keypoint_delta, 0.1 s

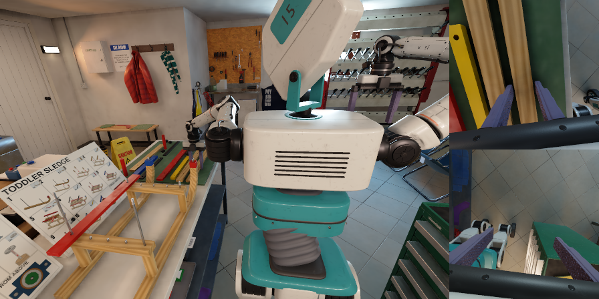R 552 236 776, 0 100 0, 99 0 -15, 128. L -190 580 1082, 0 100 0, 99 0 -17, 46. Base. Camera 602, -2 40 92, 100 4 0

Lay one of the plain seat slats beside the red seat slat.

R500500500 L500500500461500507539500493 B500500500
